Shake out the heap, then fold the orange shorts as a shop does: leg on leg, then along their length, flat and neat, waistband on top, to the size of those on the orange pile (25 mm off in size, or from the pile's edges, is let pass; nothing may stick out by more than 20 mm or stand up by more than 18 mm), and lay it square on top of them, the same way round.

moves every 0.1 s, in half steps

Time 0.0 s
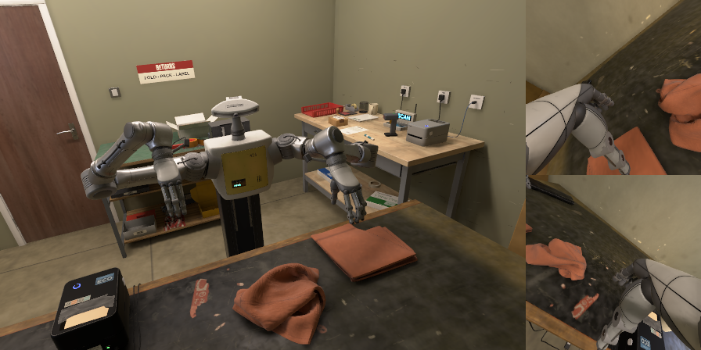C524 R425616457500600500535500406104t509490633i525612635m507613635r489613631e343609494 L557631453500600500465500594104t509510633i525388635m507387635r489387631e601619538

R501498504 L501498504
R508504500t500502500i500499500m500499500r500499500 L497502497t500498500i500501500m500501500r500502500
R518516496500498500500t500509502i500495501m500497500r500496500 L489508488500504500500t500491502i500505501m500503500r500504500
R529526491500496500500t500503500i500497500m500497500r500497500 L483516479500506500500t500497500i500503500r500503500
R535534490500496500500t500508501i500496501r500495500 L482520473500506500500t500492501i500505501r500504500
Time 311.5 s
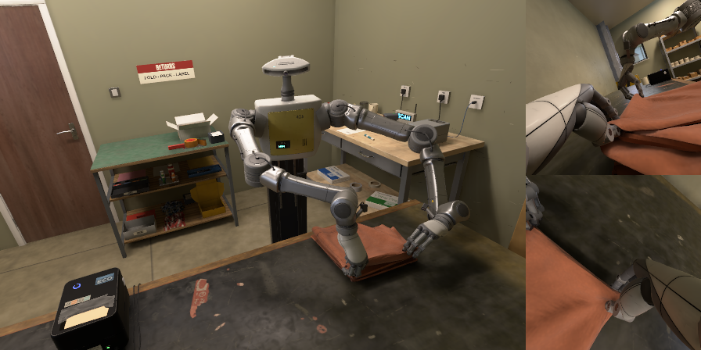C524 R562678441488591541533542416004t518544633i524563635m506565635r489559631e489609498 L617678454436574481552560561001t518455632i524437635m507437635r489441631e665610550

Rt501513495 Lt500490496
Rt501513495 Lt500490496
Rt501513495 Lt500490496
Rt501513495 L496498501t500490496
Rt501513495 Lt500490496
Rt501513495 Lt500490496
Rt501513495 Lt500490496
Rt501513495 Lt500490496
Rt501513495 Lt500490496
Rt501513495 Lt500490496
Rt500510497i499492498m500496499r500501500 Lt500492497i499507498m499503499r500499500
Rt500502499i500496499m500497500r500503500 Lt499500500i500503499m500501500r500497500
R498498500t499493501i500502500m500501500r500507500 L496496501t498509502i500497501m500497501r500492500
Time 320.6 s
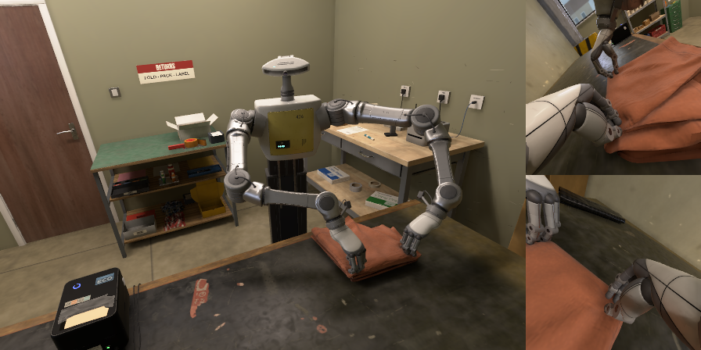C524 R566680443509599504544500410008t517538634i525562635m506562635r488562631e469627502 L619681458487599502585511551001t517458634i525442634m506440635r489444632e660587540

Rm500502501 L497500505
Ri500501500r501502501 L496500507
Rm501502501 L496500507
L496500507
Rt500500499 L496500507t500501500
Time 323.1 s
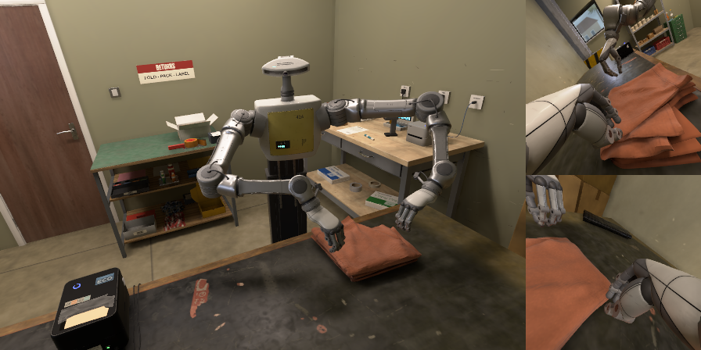C524 R551666454512599502562494422008t517539634i524563635m507563635r489563632e443620503 L620665474477597492583524550008t517462634i525437635m506437636r489437632e674579561

R453492536500488498500 L501492541495500505500
R465494525500492498500 L499494529
R482498512500496500500
hold
L498500500
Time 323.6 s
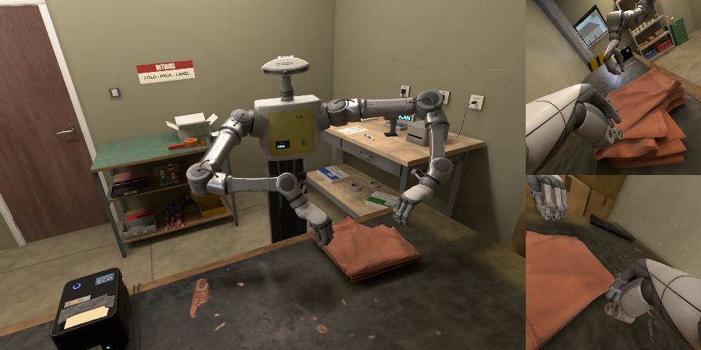C524 R543664460513599502567493426008t517539634i524563635m507563635r489563632e434619506 L620664481474596490582527550008t517462634i525437635m506438636r489437632e676579567

R499498502
hold
hold
L497496505
hold
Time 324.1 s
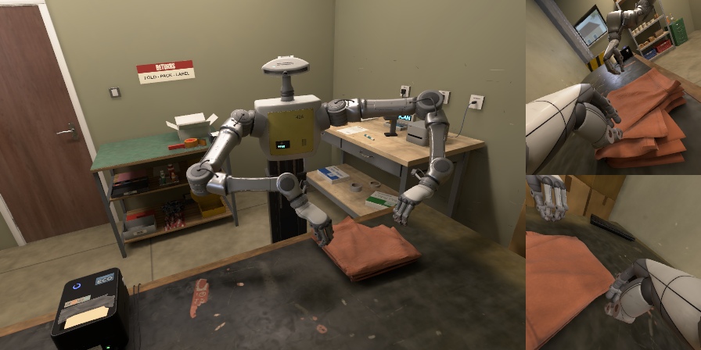C524 R543664460513599502567493426008t517539634i524563635m507563635r489563632e434619506 L620664481474596490582527550008t517462634i525437635m506438636r489437632e676579567

hold
R501498504 Lr500499500
R510498516500502500500 L503500505499500502500
R522498532 L509502510497502505500t500501501i500499501m500499500
R531498544500504500500 L512502516495502505500
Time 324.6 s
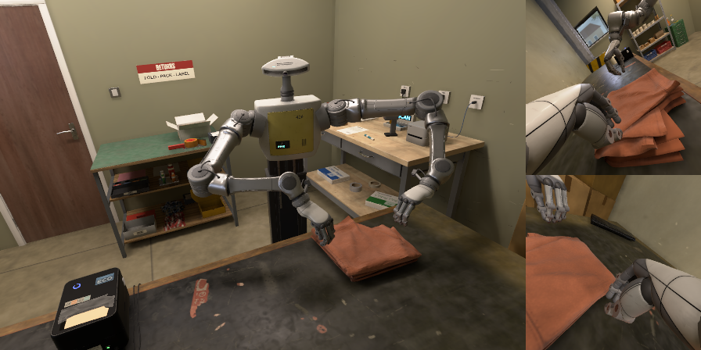C524 R545664463513599502566493426008t517539634i524563635m507563635r489563632e436620506 L621665481473596489582529549009t516462634i525437635m506437636r489436632e677580568

R534498548500504500500 L512502518496502507500t500502500i500498500m500498500r500499500
R537500551502504501500 L512504518494502508500
R537500553502506501500 L514506517494502508500t500500499i500500499
R540500556502506501500e542516494 L512506518494504508500t500501500i500499500m500499500r500498500
R540500558502506500500e544514494 L512506518494504510500t500502500i500498500m500498500
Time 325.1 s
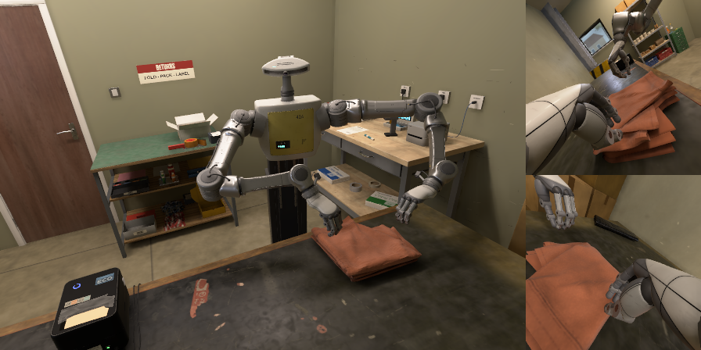C524 R555665475512599503563495422008t517539634i524563635m507563635r489563632e444625505 L625666485466593485581537546012t516463634i525436635m506435636r489435632e679583573

R542500558500506500500 L512508518494504510500r500498500
R542500558500506502500 L512510516494504510500
R542500558502506501500 L510510516492504510500t500502500i500498500m500498500r500498500
R540500556502506501500 L508510517492504510500
R539502553502508501500 L508510515492502510500t500502500i500498500m500498500r500498500
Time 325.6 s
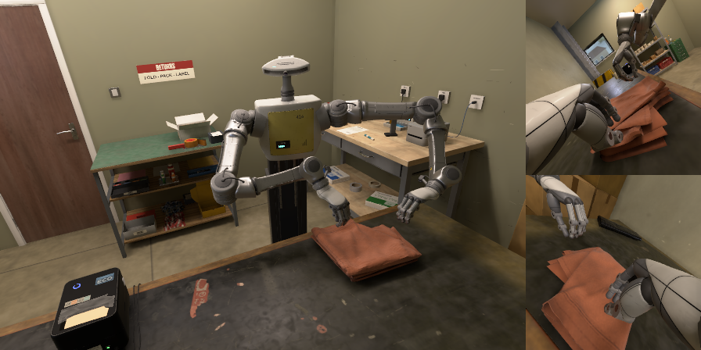C524 R566665490511599503558496419008t517539634i524563635m507563635r489563632e457630504 L628669489457588481579547540018t516466634i525432635m506432636r489432632e680587576

R537502551502508501500 L507510513493504512500
R536502547502508501500 L505512513493504512500t500502500i500498500m500498500r500498500
R533502544502508501500 L503512512491504512500
R527502539500508502500 L500514510491504512500t500502500i500497500m500497500r500498500
R524502533500508502500 L500512508493504512500t500502500i500498500m500498500
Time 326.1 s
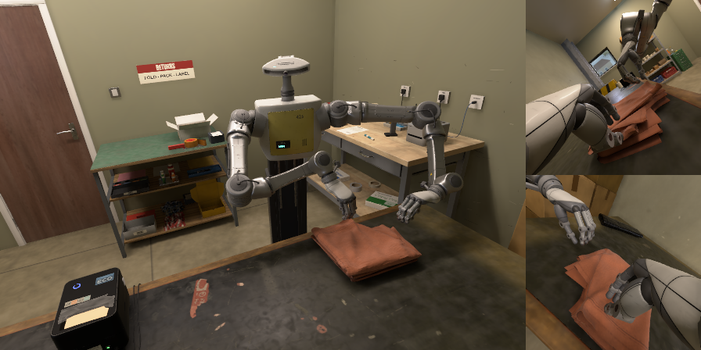C524 R575666501510599504552498415008t517539634i524563635m507563635r489563632e470634506 L629672491447581476574558534023t515469634i525430635m506430636r489429632e680593577

R520504526502508501500e536504504 L497512507494504510500
R518504523502506500500e530502503 L493514506496502507500
R513508520500504500500 L490516502497502505500
R509512514500502500500 L487514499497502505500
R509520510 L485514499497502505500
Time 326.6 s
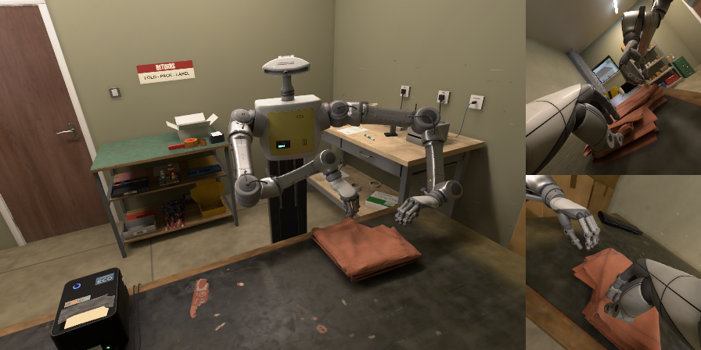C524 R580668506510599505548500412008t517539634i524563635m507563635r489563632e477636507 L628676492441577474571564530026t515470634i525428635m506428636r489428632e679599575

R506524509 L484514500497500505500e494518481
R504526509 L485512497499500504500e492514485
R502526508 L485510497
R501524506 L487510499
R499522504 L487510499
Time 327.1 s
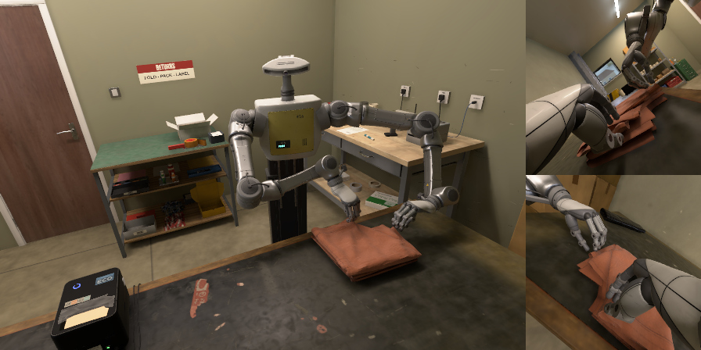C524 R581675508509599505548500412008t517539634i524563635m507563635r489563632e478640509 L624679491439574474569567529026t515470634i525428635m506428636r489428632e678602573

R499518502 L489506498
R499518502 L489506498
R499518502 L489506498
R499516502 L490506500
R497512503 L492504500
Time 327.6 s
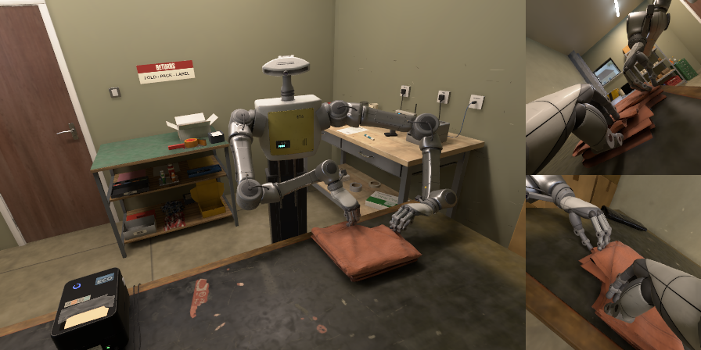C524 R582680508509599505548500412008t517539634i524563635m507563635r489563631e477642511 L622682490439574474569567529026t515470634i525428635m506428636r489428632e677604572

R497510503 L492504500
R499508502
hold
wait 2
Rm500502502 Li500502500m500502500r500501500
L494500499t500496499m500502499r500505500
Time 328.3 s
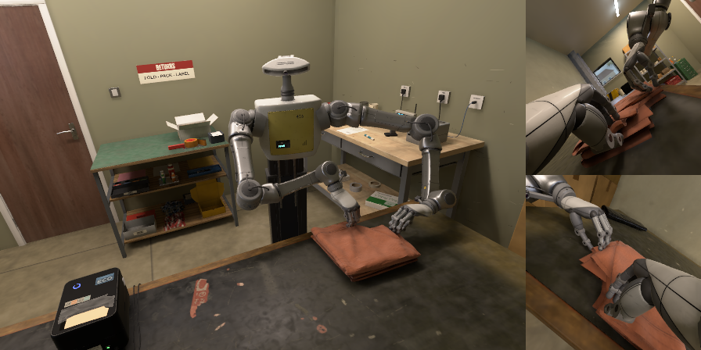C524 R582681508510599504548499412008t516538635i524563635m506561634r489562631e477643511 L622682490439575474569567529025t515470634i525429635m506429636r489429632e677605571

Rr499502500 Lt501492498i499503499m500502499
Lt501492498i499503499m500502499
Rm500504503 L494498501t501491498
Rt500502500r500502501 Lt501491499i500502500r500501500
Rt500502499m500505503 L492496500t501490498i500502500m500501500
Lt501489497i500503499m500502499
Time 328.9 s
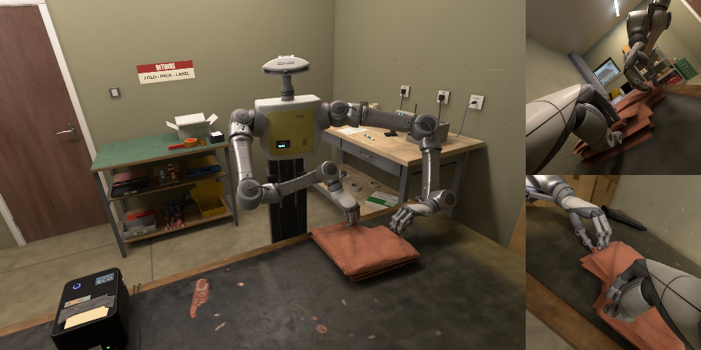C524 R582681508509599504548499412008t516538635i524563635m506560635r488564631e477643511 L622682490439575474569566529018t516466634i524433634m506432634r489434632e677605571

Rm500506503 Lt501489497i500503499m500503500r500502500
Rt500501500 Lt501491498m500502500
Rm501507503 Lt501490498
Rr501501501 Lt501488497i500502500m500501500
Rm501508504 Lt501489497i500501500r500501500
Rm501508504 Lt501486496i500503499m500502499
Rm501509504 L490496502t501484495i499504499m500503499r500501500
Lt501484495
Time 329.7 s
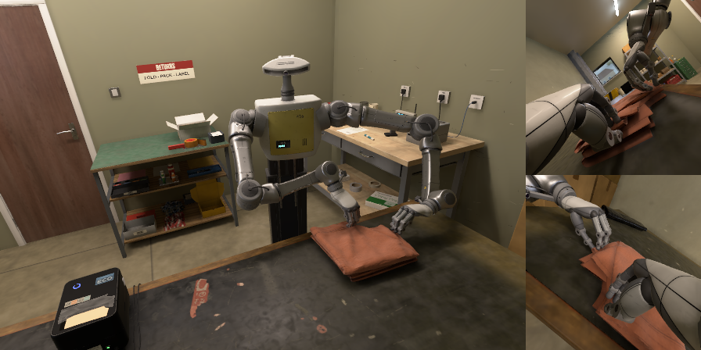C524 R581681508509599504548499412007t517538634i524563635m506560635r489564632e477643511 L622682490439575474569566529012t516465634i524438633m506436634r489437632e677605571

Rm500510504 Lt501484495r500501500
Rr499500500 Lt501484495i500502500
Rm500511504 Lt501486496i500501500r500501500
Rt500501500m501511504 Lt501485496m500501500r500501500
L490496500t501484495i500502499m500502500r500501500
Lt502483495r500501500
Rm501510504 Lt502483495i500503500m500502500r500501500
Lt502483495i500502500r500501500
Rr501501500 Lt502483494i500502499m500503499r500502500
